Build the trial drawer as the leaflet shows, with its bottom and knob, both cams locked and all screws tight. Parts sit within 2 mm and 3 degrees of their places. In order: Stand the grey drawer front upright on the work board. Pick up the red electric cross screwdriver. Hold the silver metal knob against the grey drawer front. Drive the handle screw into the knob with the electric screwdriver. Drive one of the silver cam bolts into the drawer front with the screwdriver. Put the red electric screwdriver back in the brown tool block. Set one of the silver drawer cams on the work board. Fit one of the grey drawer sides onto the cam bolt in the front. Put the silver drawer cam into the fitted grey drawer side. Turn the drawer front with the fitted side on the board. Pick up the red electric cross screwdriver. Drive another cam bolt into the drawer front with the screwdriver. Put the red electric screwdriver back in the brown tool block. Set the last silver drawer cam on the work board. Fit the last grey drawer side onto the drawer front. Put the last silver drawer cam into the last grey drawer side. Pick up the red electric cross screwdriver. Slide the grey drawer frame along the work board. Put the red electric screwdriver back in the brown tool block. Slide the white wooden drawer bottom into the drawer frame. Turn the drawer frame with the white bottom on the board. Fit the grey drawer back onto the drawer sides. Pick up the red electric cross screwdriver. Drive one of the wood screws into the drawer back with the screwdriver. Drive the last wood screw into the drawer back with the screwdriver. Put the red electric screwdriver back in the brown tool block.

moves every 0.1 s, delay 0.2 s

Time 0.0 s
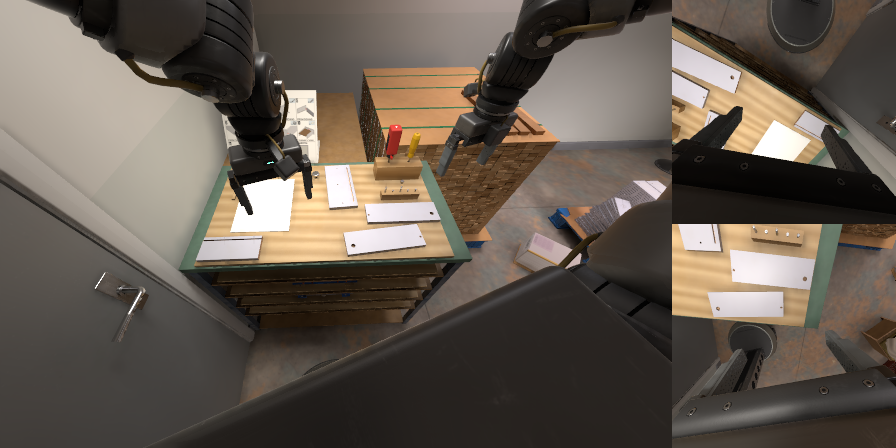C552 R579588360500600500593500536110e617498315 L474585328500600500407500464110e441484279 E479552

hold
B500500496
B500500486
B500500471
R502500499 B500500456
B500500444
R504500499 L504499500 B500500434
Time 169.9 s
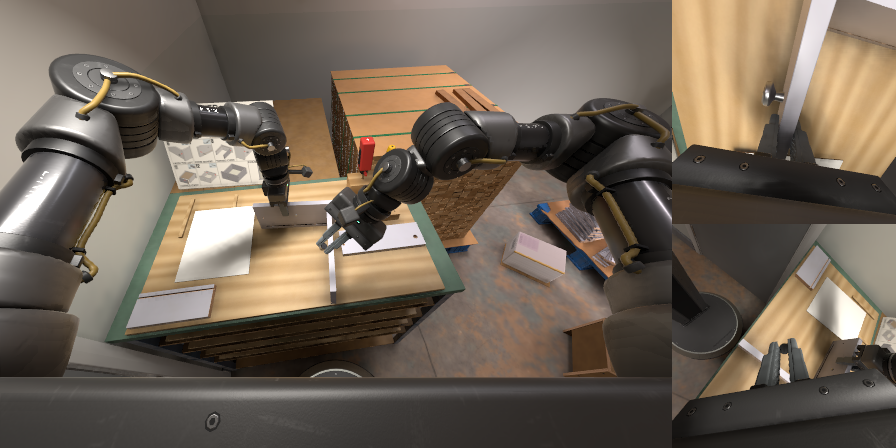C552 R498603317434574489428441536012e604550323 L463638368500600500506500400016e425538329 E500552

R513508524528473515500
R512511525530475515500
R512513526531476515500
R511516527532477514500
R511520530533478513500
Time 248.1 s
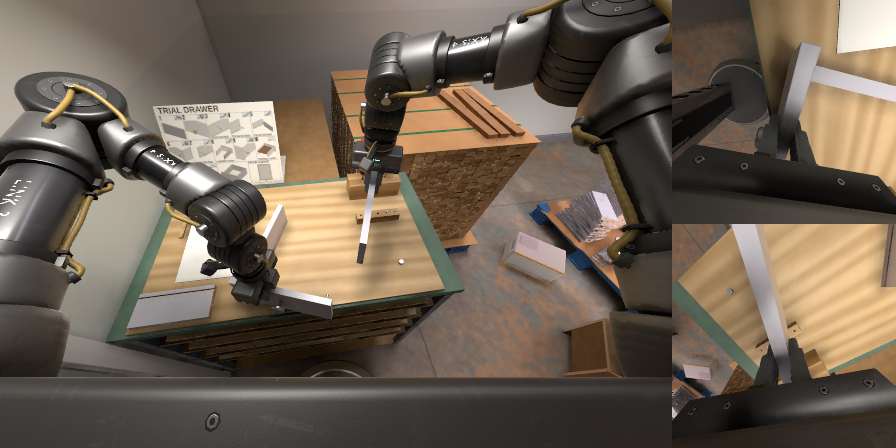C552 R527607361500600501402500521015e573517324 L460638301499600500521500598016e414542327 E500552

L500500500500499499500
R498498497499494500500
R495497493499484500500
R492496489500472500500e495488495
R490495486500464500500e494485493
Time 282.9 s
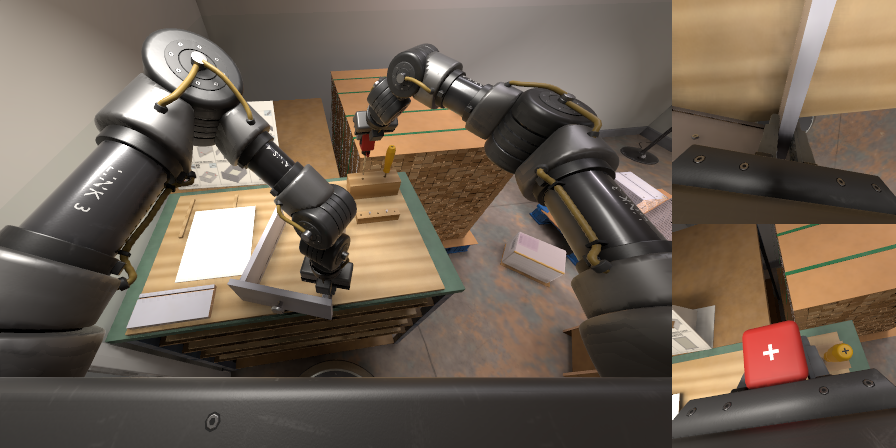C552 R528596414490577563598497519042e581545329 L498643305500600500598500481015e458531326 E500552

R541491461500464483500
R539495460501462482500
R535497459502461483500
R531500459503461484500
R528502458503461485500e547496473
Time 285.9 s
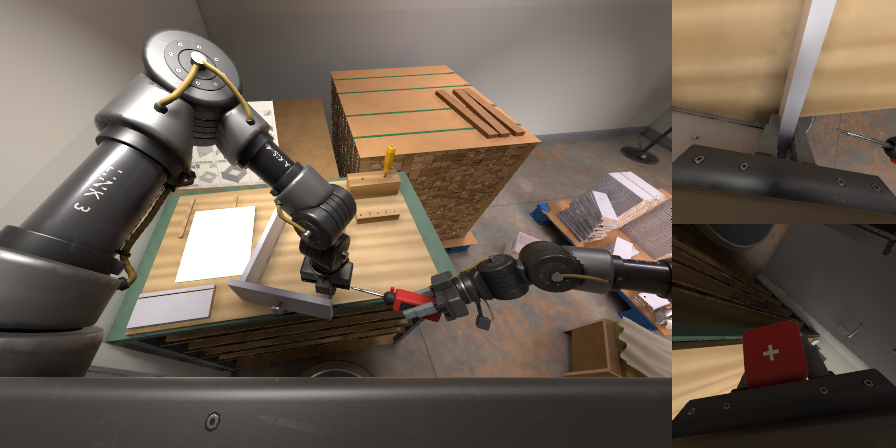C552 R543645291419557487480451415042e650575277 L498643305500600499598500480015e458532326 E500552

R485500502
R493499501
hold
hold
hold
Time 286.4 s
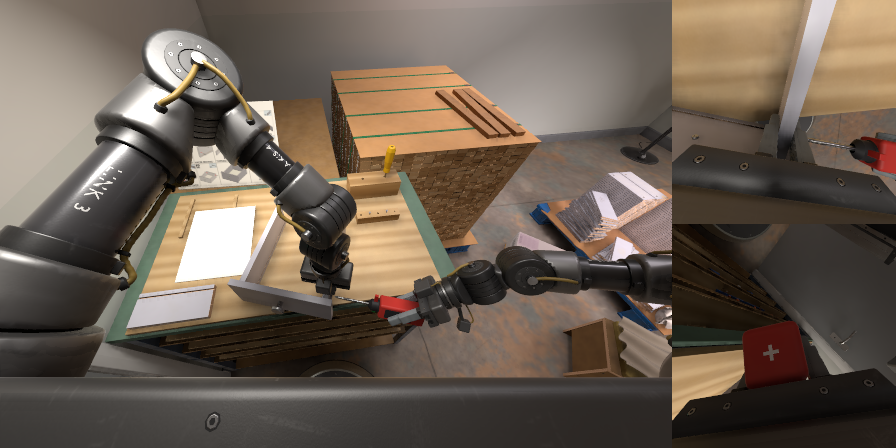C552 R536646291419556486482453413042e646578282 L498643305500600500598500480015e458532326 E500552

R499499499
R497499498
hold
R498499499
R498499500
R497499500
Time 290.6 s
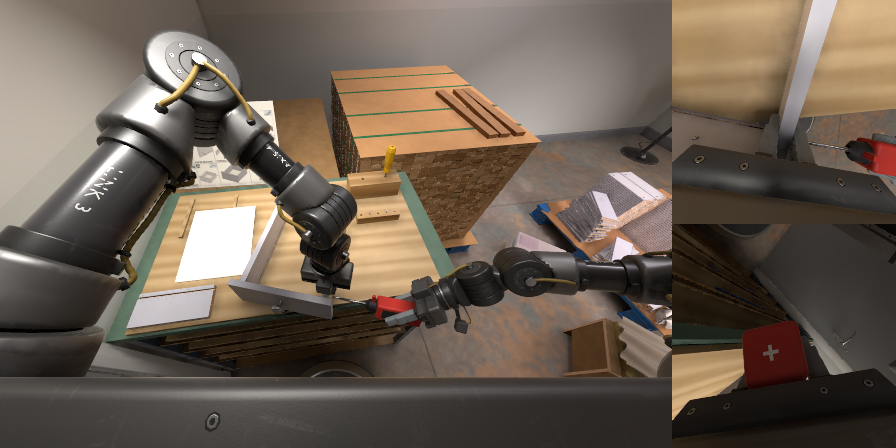C552 R536646291419557487482455413042e646579281 L498643305500600500598500480015e458532326 E500552

hold
hold
R511489503498503499500 L500500496500505500500
R521478509495507497500 L500500493500511500500e500504501
R528468522489514494500 L501500489500518500500e500509502
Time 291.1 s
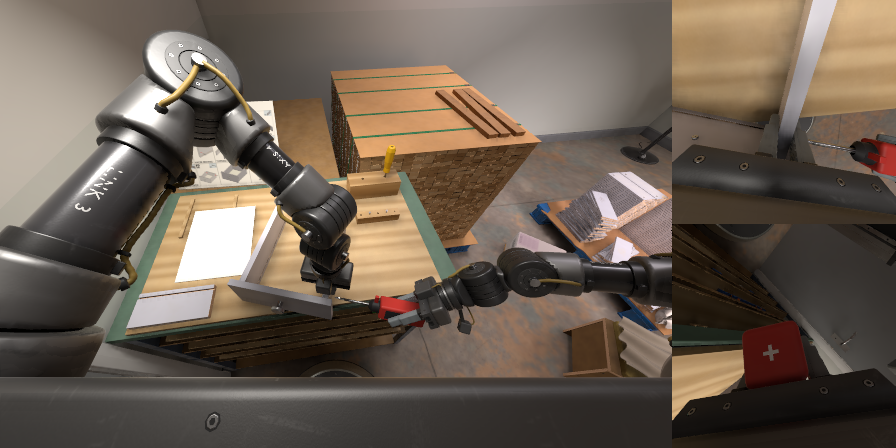C552 R536646291419557487482455413042e647578281 L498643305500600500598500480015e458532326 E500552

R526465533483520492500 L501500488501521500500e503508501
R525463543480524490500 L500500488500522500500
R525462545479526490500 L497500489500521500500
R523463546479527490500 L494500490501521500500
R522463547478529491500e498472511 L490500490501522500500
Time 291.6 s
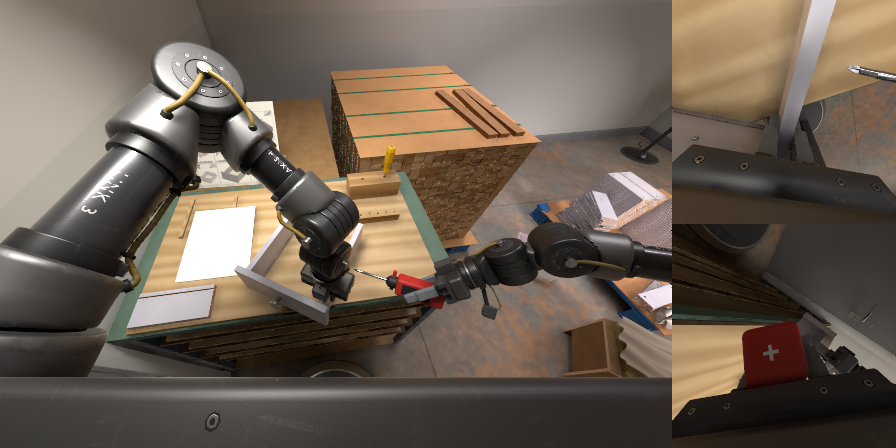C552 R549631304424565496454441434042e653564276 L498643301500600500588500453015e459534327 E500552

R518464550478532491500e494473516 L487500492501522500500
R515466551479534492500e492475518 L483500493501521500500
R511468551479536493500e489478521 L482500494500521500500
R507471550481537494500e487480524 L482499495500521500500
R504473550482538496500e485482525 L486499498500521500500
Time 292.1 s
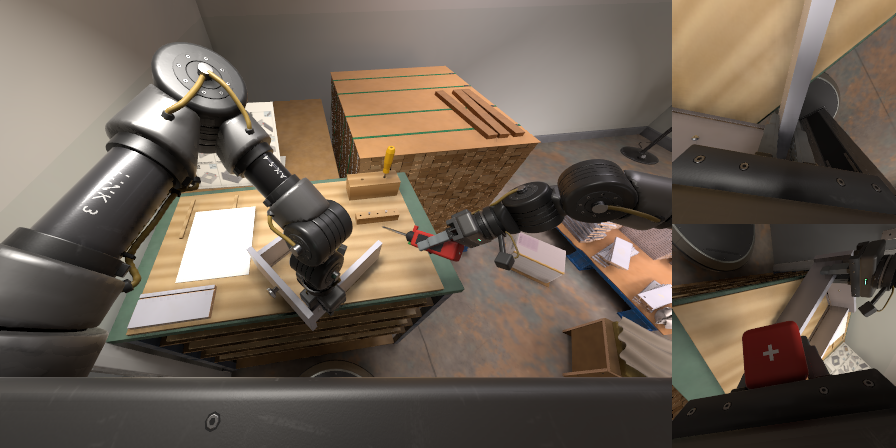C552 R558615327434575507425435488042e650553283 L493644296500600500566500425015e457535327 E500552

R502475550483539497500e481482527 L491499500500522500500
R500476548484539499500e479482527 L499499504500521500500
R498478548486540501500 L506499508500521500500
R496480547488540502500 L516499512500520500500
R494482546488540503500 L524499514500518499500
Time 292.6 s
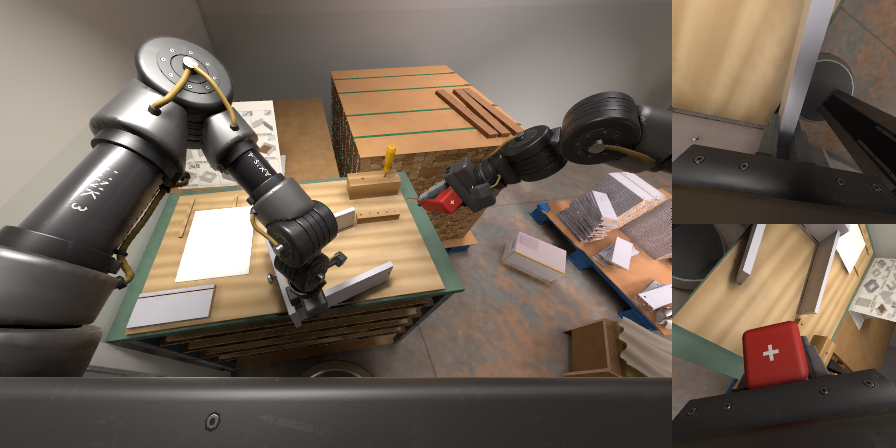C552 R560603350447582521435445553042e642544295 L489643296500600500536500407015e454533327 E500552

R492483545489540505500 L532499513500513499500
R490484545490540506500 L536500511501507499500
R488485545492540508500 L539500509501504499500e521509497
R486486544493540509500 L539500508e520512497
R484489543494540510500 L538500508
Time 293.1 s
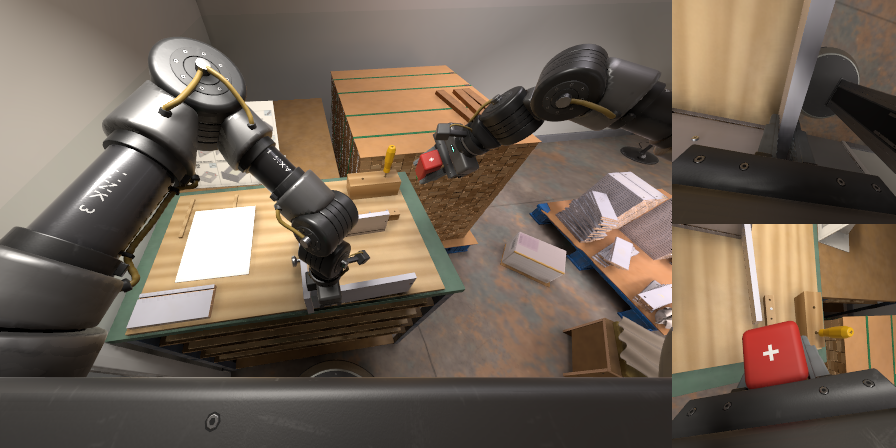C552 R557595371460584535487456589042e629539307 L501643302500600499515500401015e462534326 E500552

R481492542495540511500e464495524 L537500508
R477494541496540513500e461497524 L533500507
R474496541497540514500 L527500506
R470499540497539515500 L516500503
R466502540498539516500
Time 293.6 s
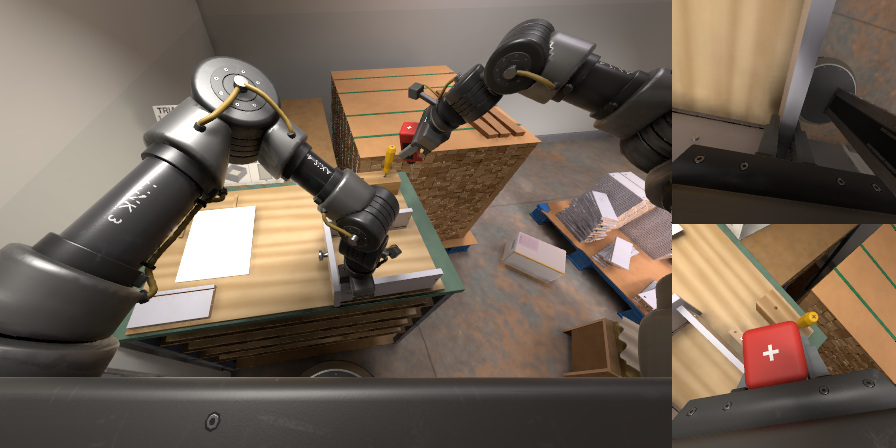C552 R548591391472582550552469580042e611538319 L518643306499600499515500401015e472538323 E500552

R462504539500538517500
R461506537501537517500
R465510532501533516500
R472514526501528513500
R483518515501517508500
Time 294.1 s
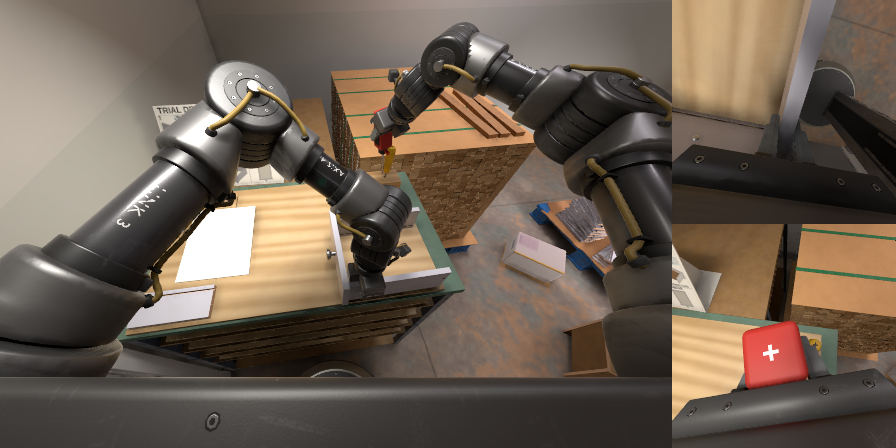C552 R531594411486578561595494529042e586542328 L521643307499600500515500401015e474538322 E500552

R492516506
R499510501
R500504499500500500500
R500500499
hold
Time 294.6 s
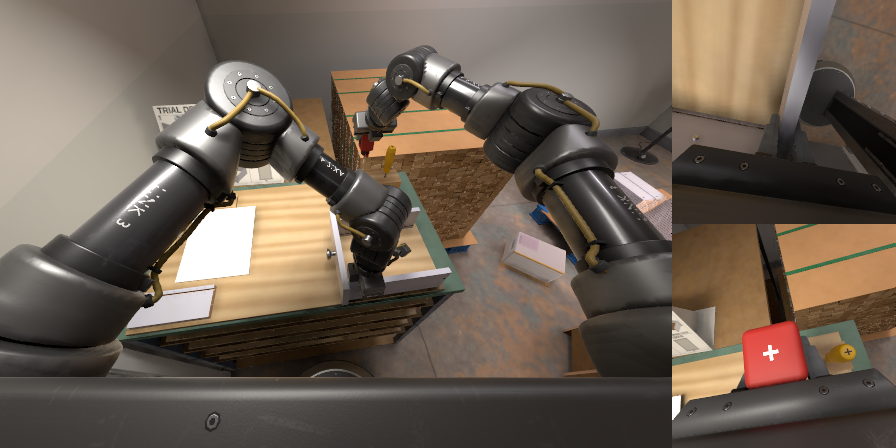C552 R526600415490576564599501514042e578547330 L520643307499600500515500401015e473538323 E500552

hold
hold
R501502499
R501506498
R501510498e502502501
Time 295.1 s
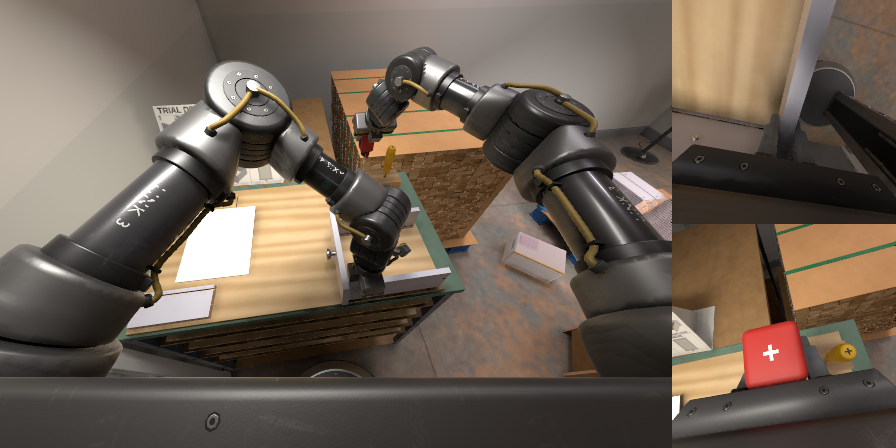C552 R526600415490577564599501514042e578547330 L521643307500600500515500401015e474538323 E500552

R501513499
R501520500
R500529499
R500533499
R500531499
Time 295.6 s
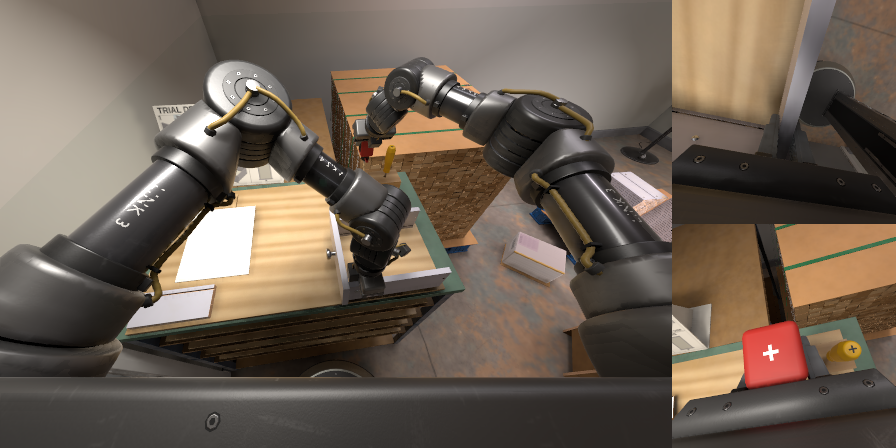C552 R527607415491577563599500514042e579552330 L521643307500600500515500401015e474538323 E500552

R500522499500500500500
R500513499
hold
hold
hold
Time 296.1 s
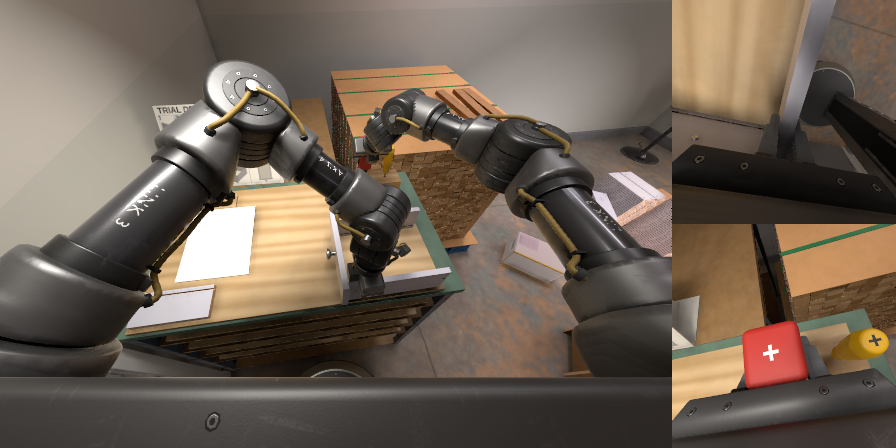C552 R527619415491577563599500514042e579558329 L521643307500600500515500401015e473538322 E500552

hold
hold
hold
L500499500500500499510
L500499500500501499506
hold
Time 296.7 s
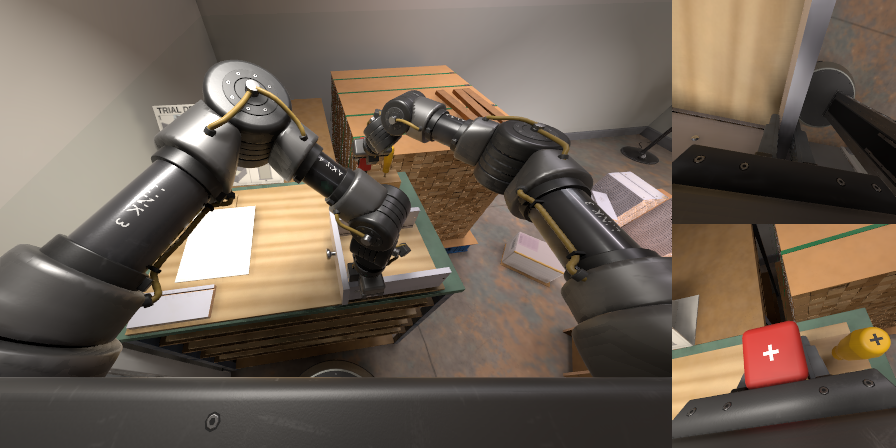C552 R527619415491577563599500514042e579558329 L521643307500600500515500401015e473538323 E500552

hold
hold
hold
L500500499500500500519
hold
hold
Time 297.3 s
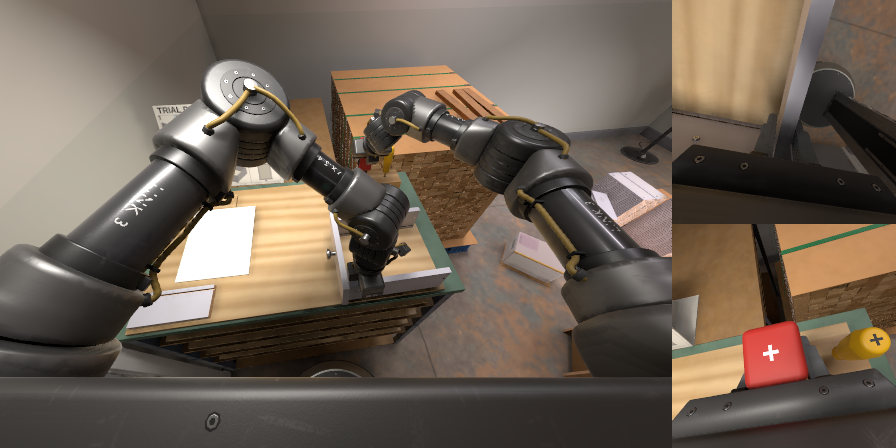C552 R527619415491577563599500514042e579558329 L521643307501600500514500401021e473538323 E500552

hold
hold
hold
L500494500
L500483500
R500500500500500500530 L500470500
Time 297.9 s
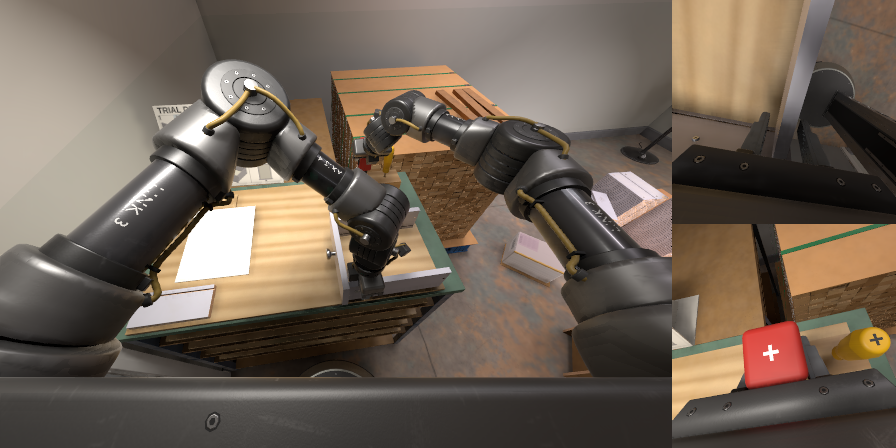C552 R527619415491577563599500514042e579558329 L521643307501600500514500401040e473537323 E500552

L499461499
R500495495 L494457502500497500540
R502489485 L483455506500493500540
R504482476 L472456511500489500540
R504478470e524486498 L463457514500486501540
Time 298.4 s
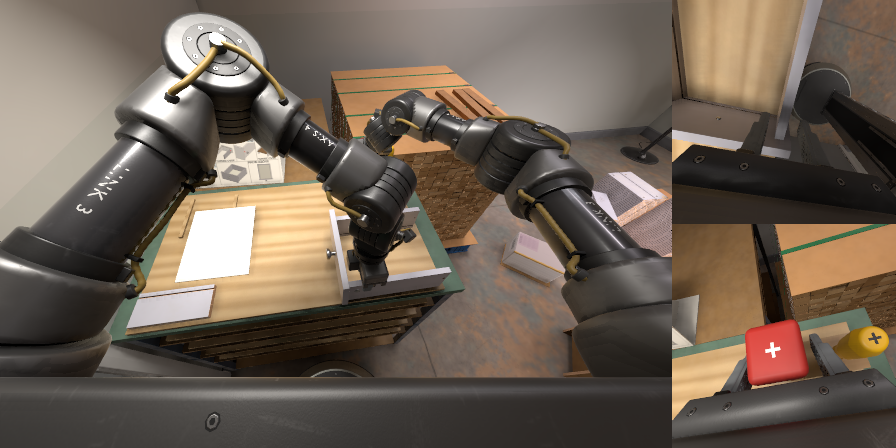C552 R527617413490577563599500514072e581557329 L518625308501600500518500402042e467524322 E500552

R504476465499499500460 L458459516500483501540
R503477459498499502460 L453463517500482500533
R503481452495498505460 L450470519499480500500e442478496
R501487444492496509460e532494491 L446479521499479500500e441484494
R500492439489494511471e536489489 L445489522499478501500
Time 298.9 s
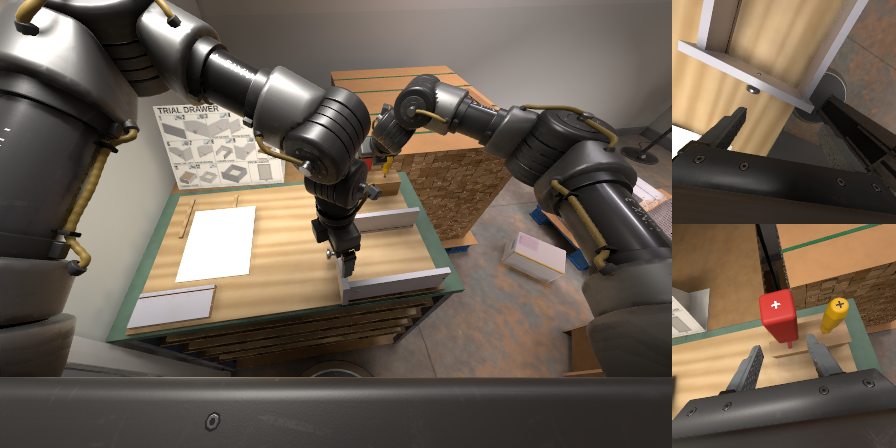C552 R529607396487578562599504516046e593552327 L498607316501600500544500410104e442511322 E500552

R499495435488494512500e538491486 L443496522500478501500
R498496434487494513500e537497484 L442502523500478501500e445505494
R497498433487493514500e537506484 L442507523500477500500
R497502433487493515500e539514481 L442511522500477500500
R497501433487493517500e539517477 L442509523500477501500
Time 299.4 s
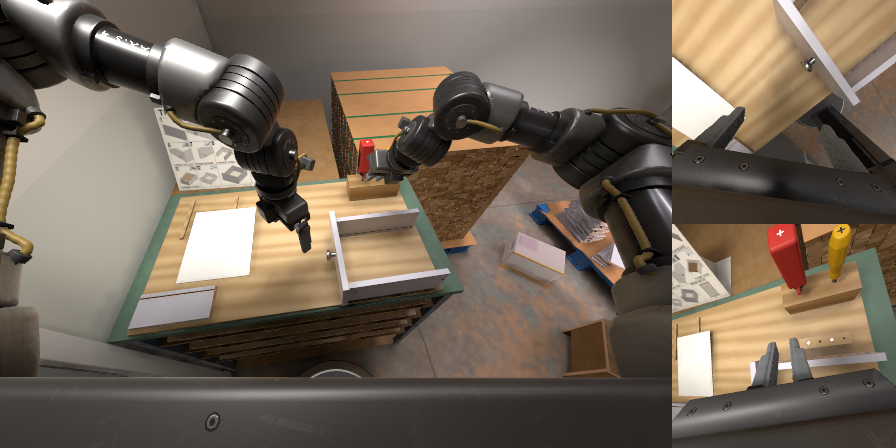C552 R528604366467582546594526522017e610550321 L472606326501600500573499431104e416511319 E500552

R496506432486494518500e539524475 L443511522500478501500
R496508434487494519500e539528471 L445513521500478501500
R495512434487494520500 L445517521501478500500
R494514436488494521500 L445521521500479500500
R493517437488495522500 L448527520500480500500
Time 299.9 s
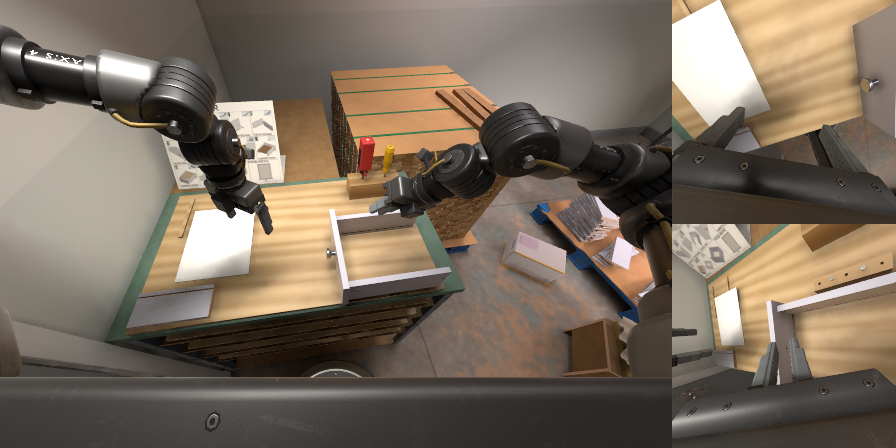C552 R527606336440576526580555523017e628561309 L445611337500600500593499463104e394517313 E500552

R493520438489496523500 L450533519500481501500
R494522440490498524500 L455538518501482501500
R494525442491499524500 L459542517501484501500
R494528445491501524500 L462546515501485501500e488529499
R493532450493502524500 L464547514500486500500e489534499
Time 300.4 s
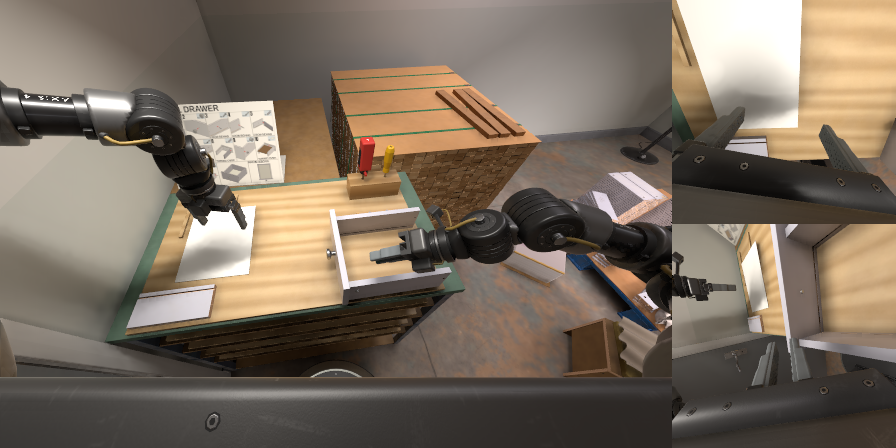C552 R524616307416553511554583515017e643582285 L422627345500600500600500493104e381531309 E500552

R493538456494505524500 L466545513500487500500e489536498
R493543463495506523500 L473538511501489500500
R493549470496507521500 L481527508501493500500
R493552478497508520500
R493551483498509517500 L498503502
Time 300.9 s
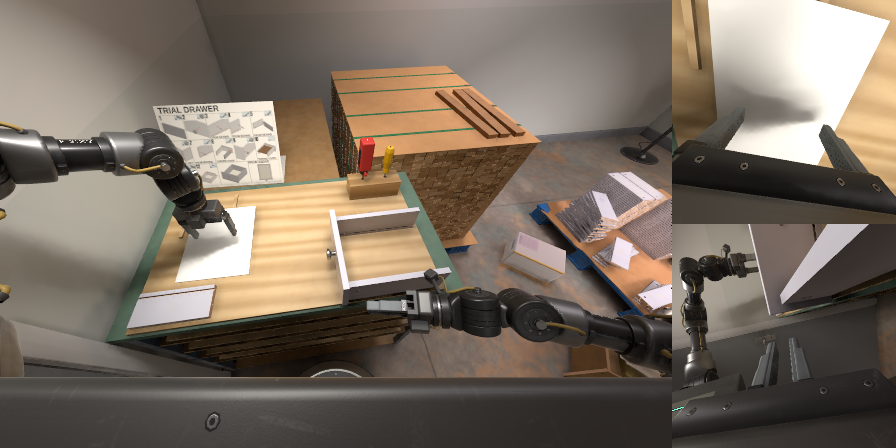C552 R520637287403517515517598503017e645602257 L407647351500600499599500513104e378545309 E500552

R494543487499508514500
R496530491499506510500
R497515496
hold
hold
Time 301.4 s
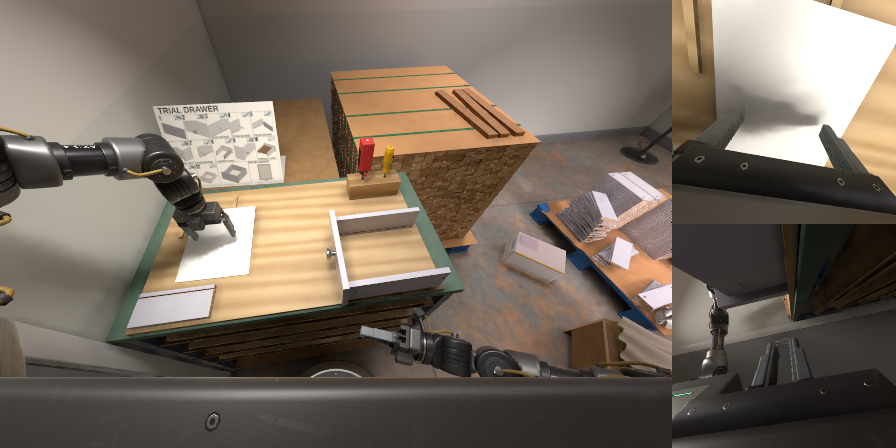C552 R518652282403500524500600500017e636616246 L407647351500600500599500513104e377546309 E500552

hold
hold
hold
R500500500 L501508500500499501500
L501515500
L502518499
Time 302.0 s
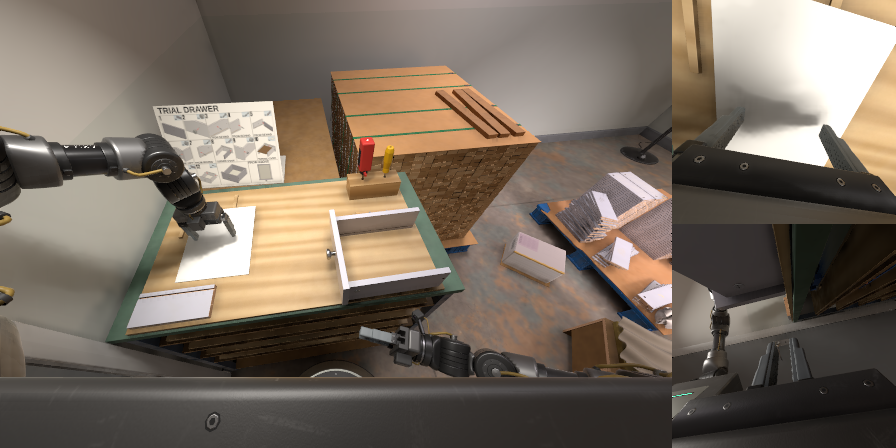C552 R518652282403500524500600500017e636616246 L407648352500600500599500513104e378546309 E500552

L501514500
L500510499
L500507500
L500505500
hold
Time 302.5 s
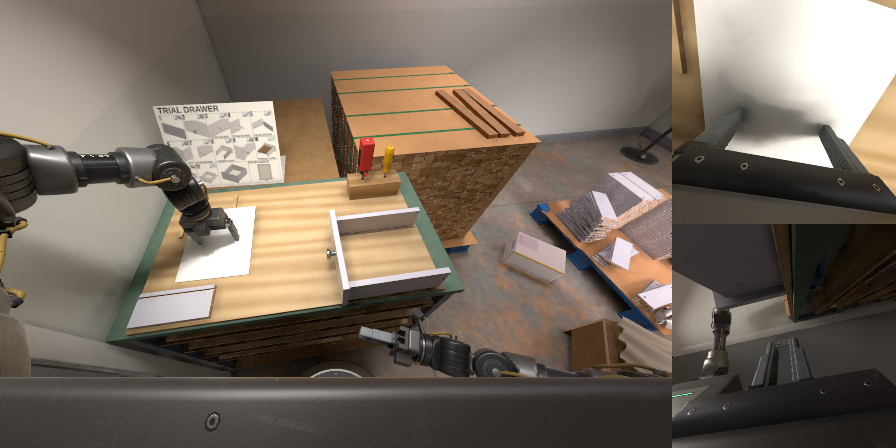C552 R518652282403500524500600500017e636616246 L408654352500600500599500513104e379550310 E500552

L506505502500498500500
L513505504500495500500
L521505507500493500500
L525505508499492501500
L528505509499492500500
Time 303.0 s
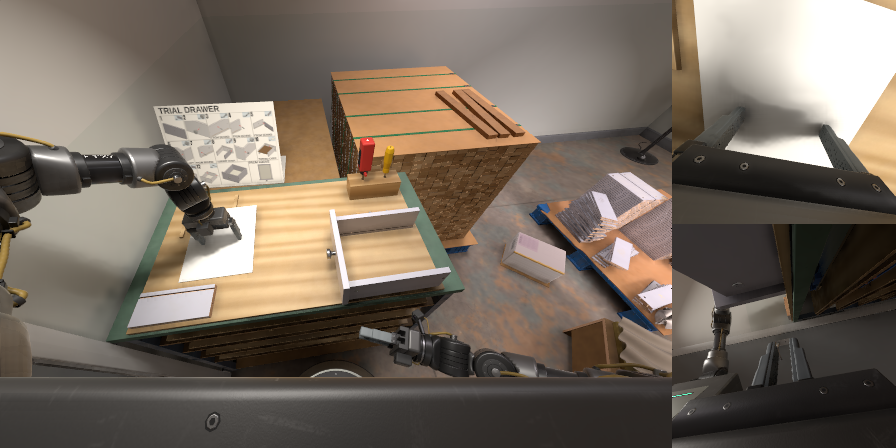C552 R518652282403500524500600500017e636616246 L411654353500600501598500519104e381551312 E500552

L527505508499491500500
R500500501 L527506507499490500500
L527506506499488500500
L527506503499485500500
L526506501500482499500
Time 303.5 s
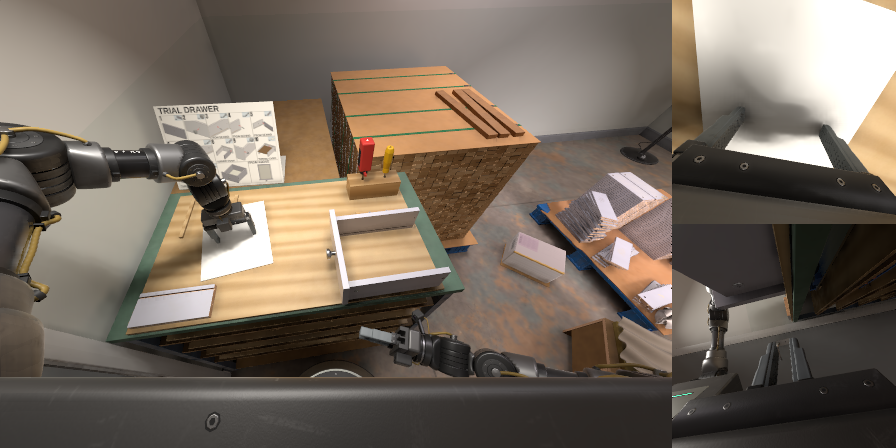C552 R518652282403500524500600500017e636616246 L424654357499600500593501536104e389553318 E500552

L525506499500480499500
L524506498500479498500e512506507
L524505497499479498500e513506507
L523505498499480498500
L520505498499482499500
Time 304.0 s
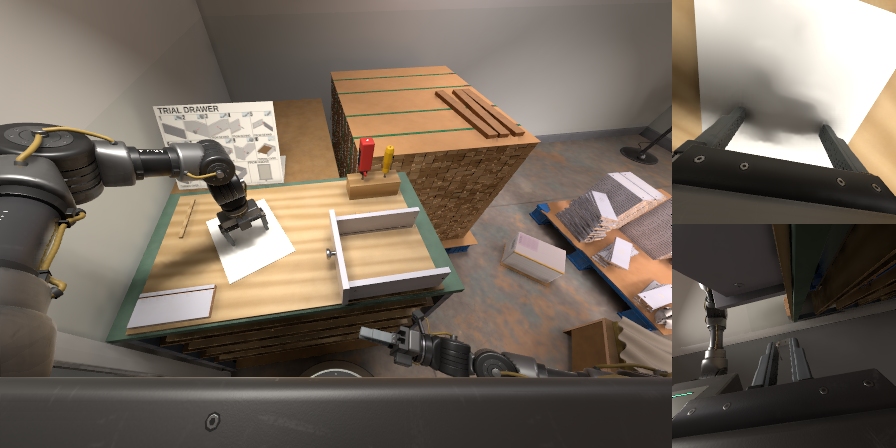C552 R518651282403500524500600500017e636616246 L434654356499600501579501561104e395554321 E500552

L515505499500486499500
L509505499500491499500
hold
hold
hold
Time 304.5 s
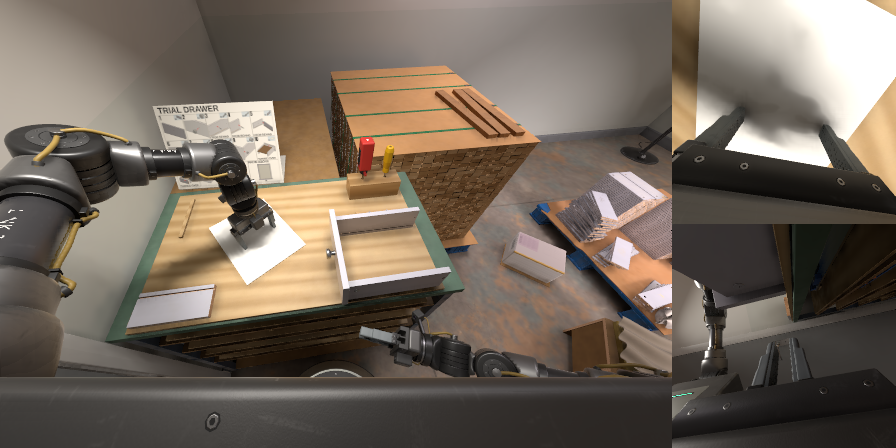C552 R518651282403500524500600500017e636616246 L440654356499600501566500576104e398556322 E500552

hold
L506505497499494499500
L511505494499488499500
L517505490499482499500
L519505488499480500500
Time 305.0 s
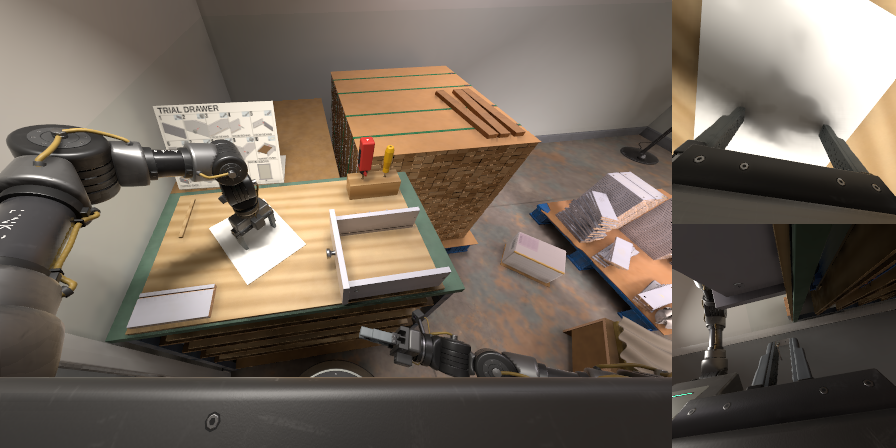C552 R518651282403500524500600500017e637616246 L441654355499600500560500580104e399557323 E500552

L520505487499478500500
L520505488499477499500
L520505487499477499500
L520505487499477499500
L518506486499477500500
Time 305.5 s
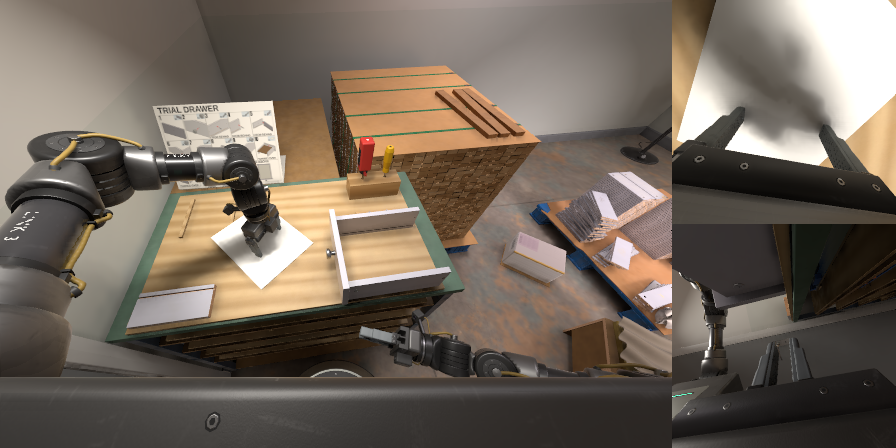C552 R518651282403500524500600500017e636616246 L450654350499600501530500595104e402560324 E500552

L516506484499477499500e507506502
L513506481498477499500e505498502
L509506478498478499500e502497501
L508504478499477499500
L506503477500478500500
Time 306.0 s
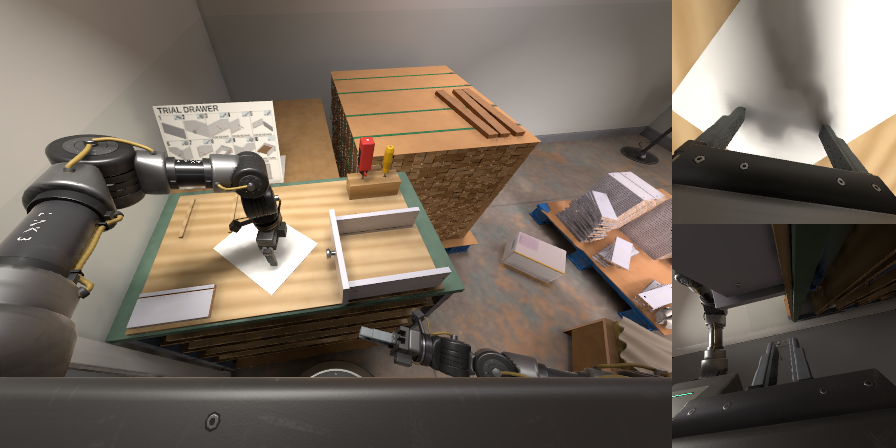C552 R518651282403500524500600500017e636616245 L457655342500600500491500600104e406560325 E500552

L506503476499477500500e499505499
L504503477500478500500e502497501
L504503480500481500500e501496501
L503503484499485500500e503500501
L502503490500491500500
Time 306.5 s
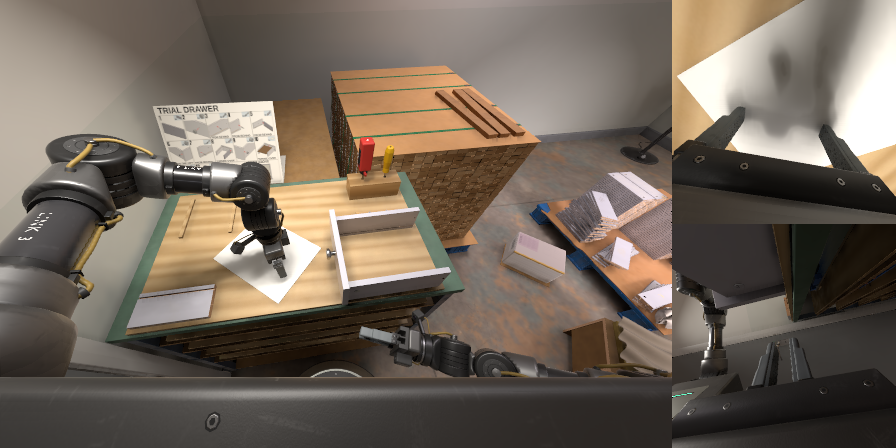C552 R518651282403500524500600500017e636616245 L459655333500600500460500592104e405560325 E500552

hold
hold
hold
L499498499
L497492500499501500460
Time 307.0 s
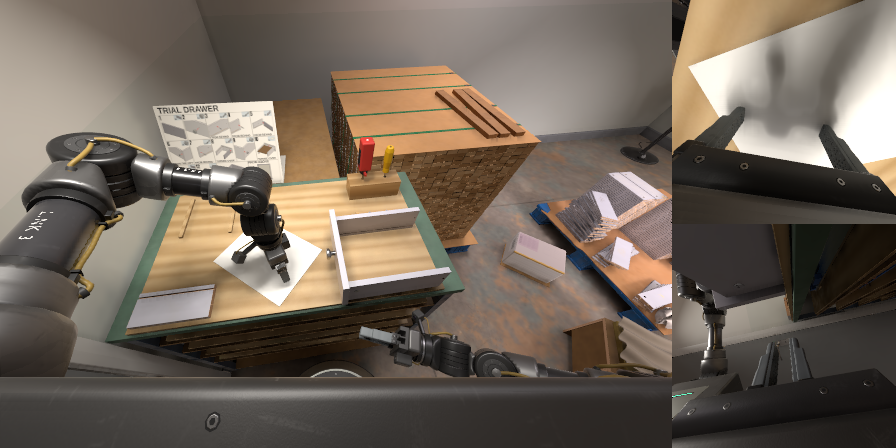C552 R518652282403500524500600500017e636616245 L460655330500600500453500588104e405561325 E500552

L485484506500509502460e491482498
L470479512500518504460e487468497
L454484517500527506464e480467494
L444492521500532507500e477475490
L438498524500535508500
